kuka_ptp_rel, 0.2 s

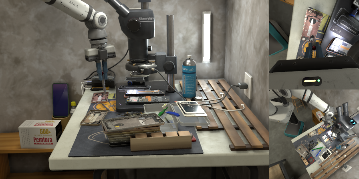R joints -90 64 56 -3 57 -68, 69 727 99, 4 5 -100, 35 94 6, 10. Torso joints 508. Camera 1230 -196 450, -70 66 -27, 69 72 -4

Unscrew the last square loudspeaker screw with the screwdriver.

PTP_REL {A1 -0.03, A2 -0.08, A3 -0.02, A4 0.08, A5 -0.03, A6 -21.46}
GRIP(0.6)
